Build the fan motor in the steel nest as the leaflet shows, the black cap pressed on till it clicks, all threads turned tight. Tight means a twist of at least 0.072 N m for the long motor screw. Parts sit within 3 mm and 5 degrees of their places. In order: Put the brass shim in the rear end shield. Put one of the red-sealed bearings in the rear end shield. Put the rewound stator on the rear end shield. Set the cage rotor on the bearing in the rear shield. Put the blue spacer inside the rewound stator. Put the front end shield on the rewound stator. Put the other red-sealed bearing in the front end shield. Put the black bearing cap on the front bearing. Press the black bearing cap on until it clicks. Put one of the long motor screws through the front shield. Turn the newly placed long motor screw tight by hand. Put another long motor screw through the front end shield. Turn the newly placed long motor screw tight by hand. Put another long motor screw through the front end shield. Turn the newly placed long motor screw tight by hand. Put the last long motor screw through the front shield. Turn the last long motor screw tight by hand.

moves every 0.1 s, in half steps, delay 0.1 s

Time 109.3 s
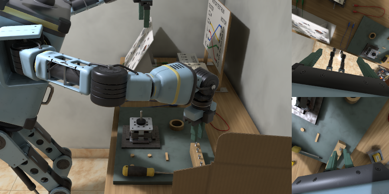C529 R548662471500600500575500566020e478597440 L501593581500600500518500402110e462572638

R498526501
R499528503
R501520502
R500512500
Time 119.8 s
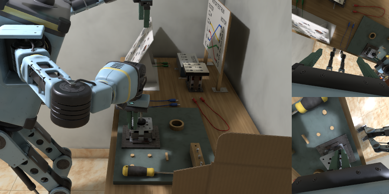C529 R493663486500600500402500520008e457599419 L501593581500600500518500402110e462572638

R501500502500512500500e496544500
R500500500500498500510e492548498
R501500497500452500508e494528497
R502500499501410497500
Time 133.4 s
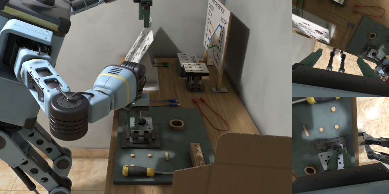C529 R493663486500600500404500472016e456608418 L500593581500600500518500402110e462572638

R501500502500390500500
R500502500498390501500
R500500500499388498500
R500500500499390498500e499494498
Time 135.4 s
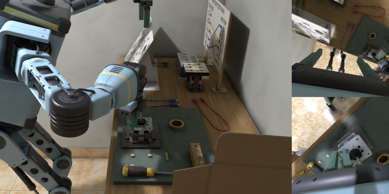C529 R493664486500600500514500599016e456606418 L501593581500600500518500402110e462572638

R500500500500390500500
R500500500500388500500e500492500
R500500500499390498500
R500500500499398498500
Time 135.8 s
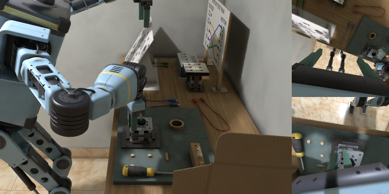C529 R493664486500600500436500577016e456605419 L500593581500600500518500402110e461572638

R500502500500436500500
hold
hold
R500500500500500500484
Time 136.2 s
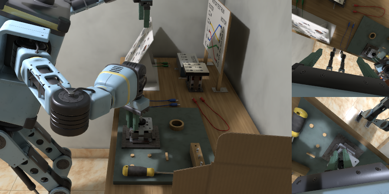C529 R493664486500600500423500564016e456605419 L501593581500600500518500402110e462572638

hold
hold
hold
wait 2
R501500497500548500500
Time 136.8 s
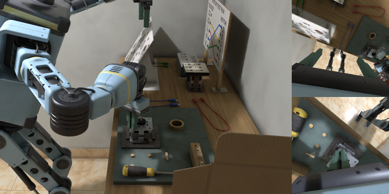C529 R493664487500600500423500563008e456605419 L500593581500600500518500402110e461572638

R501500497500594500500
R501500497500608500500
R501500497501610502500e500498500
R501500497501614502500
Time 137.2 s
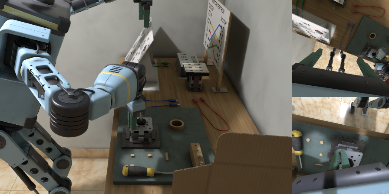C529 R493664487500600500476500597008e456606418 L500593581500600500518500402110e462572638

R502500496498614501500
R502500496498612501500
R502500496500612500500e500496500
R502500496500614500500
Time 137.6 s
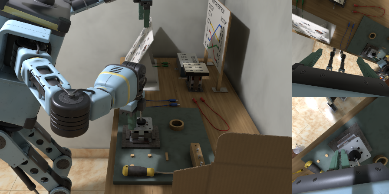C529 R493664487500600501565500576008e456606419 L500593581500600499518500402110e462572638

R501500495500612500500
R501500495498612501500
R501500495499612503500
R501500495501614502500
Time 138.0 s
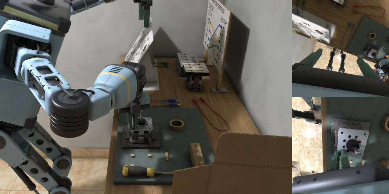C529 R493664487500600500599500513008e456607419 L501593581500600500518500402110e462572638

R500500496500612500500e500494500
R500500496498612501500
R499500494499612503500
R499500494501612502500
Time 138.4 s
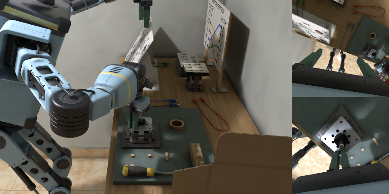C529 R493664487500600501569500428008e456607419 L501593581500600500518500402110e462572638

R500500496501614502500
R498500497499612503500
R498500497499614503500
R498500497500614500500e499494498
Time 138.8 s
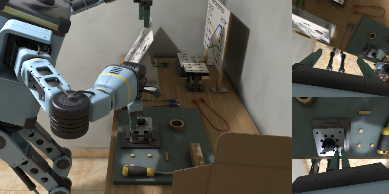C529 R493664487500600500503500400008e456608419 L501593581500600500518500402110e462572638

R498500497500612500500
R498500497501612502500
R498500497501612502500
R498498497501612502500
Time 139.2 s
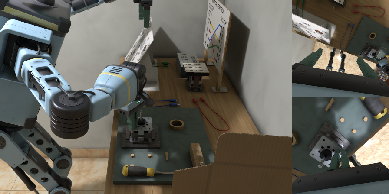C529 R493664487500600500420500439008e456608419 L501593581500600500518500402110e462572638

R499498498500612500500
R499500498500610500500
R499500498500598500510e499496498
R499498498500522500508
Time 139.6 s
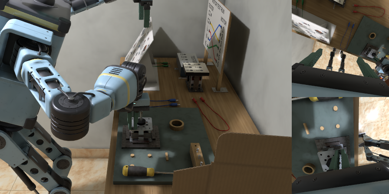C529 R493664486500600499401500514011e456608419 L500593581500600500518500402110e462572638

R500500500500440500500
R500500500500402500500
R500500500500396500500
R500500500500396500500
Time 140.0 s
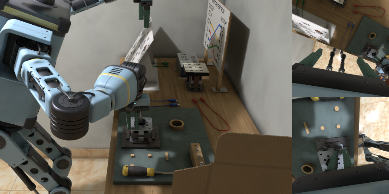C529 R493664486500600500406500466016e456608419 L501593581500600500518500402110e462572638

R500500500499394498500e500494500
R500500500499394498500
R500500500500394500500
R500500500500396500500
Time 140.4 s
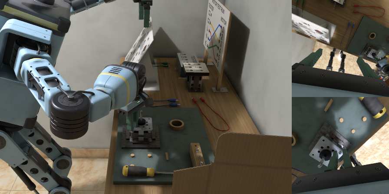C529 R493664486500600500468500405016e456607419 L500593581500600500518500402110e462572638

R500500500499394498500
R500500500499394498500e502492499
R500500500500396500500
R500500500500396500500
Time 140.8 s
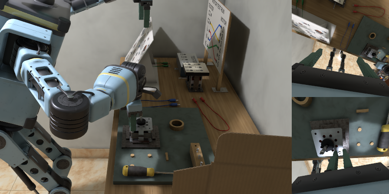C529 R493664486500600500546500411016e456607418 L501593581500600500518500402110e462572638

R500500500499396498500
R500500500499396498500
R500500500499396498500
R500500500499394498500
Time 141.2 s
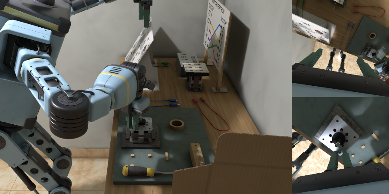C529 R493664486500600500596500470016e456607418 L501593581500600500518500402110e462572638

R500500500499394498500e501494502
R500500500499394498500
R500500500500396500500
R500500500498396501500
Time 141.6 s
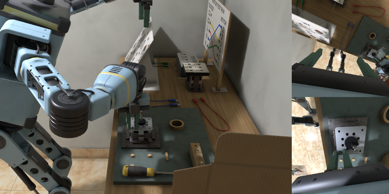C529 R493664486500600501588500548016e456606418 L500593581500600500518500402110e462572638

R501500502499396498500
R500500500499396498500e502492499
R499500498499394498500
R500500500499396498500
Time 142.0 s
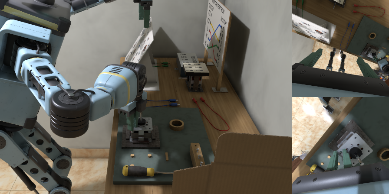C529 R493664486500600500526500596016e456605418 L501593581500600500518500402110e462572638

R500500500500396500500
R500500500500396500500
R500500500499404498500
R500500500499440498500
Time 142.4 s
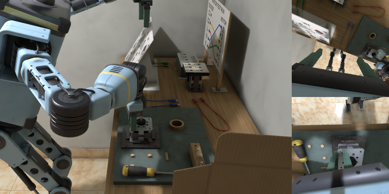C529 R493664486500600500452500588016e456606418 L501593581500600500518500402110e462572638

R500500500500478500500
hold
R500500500500500500484
hold
